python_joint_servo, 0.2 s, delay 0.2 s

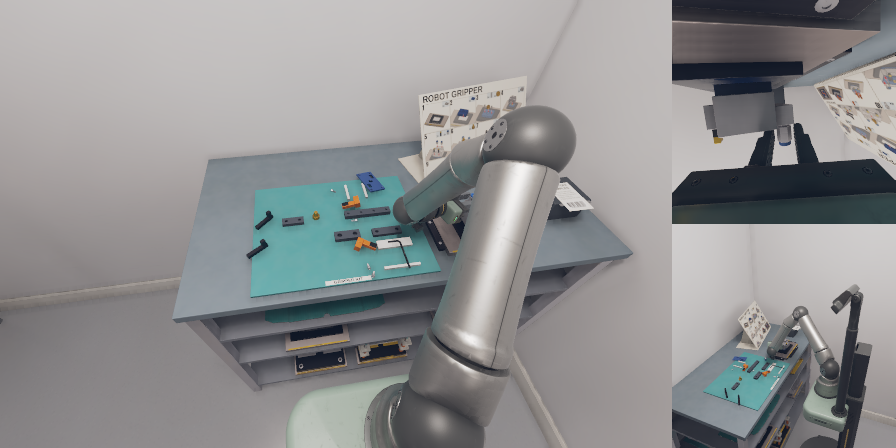R joints 35 44 24 116 -120 80 -28, 535 -328 93, 26 -94 -22, 97 26 0, 25. Torso joints 530. Base. Head -9 49. Camera 10 138 659, 65 -10 -75, -15 -99 0
arm.servo_j([0.607, 0.776, 0.417, 2.022, -2.097, 1.395, -0.485])
arm.gripper.move(0.025)
torso.move(0.530)
base.move(0.000, 0.000, 0.000)
head.move(-0.152, 0.850)

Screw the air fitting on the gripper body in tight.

arm.servo_j([0.604, 0.746, 0.429, 2.038, -2.069, 1.387, -0.503])
head.move(-0.154, 0.849)
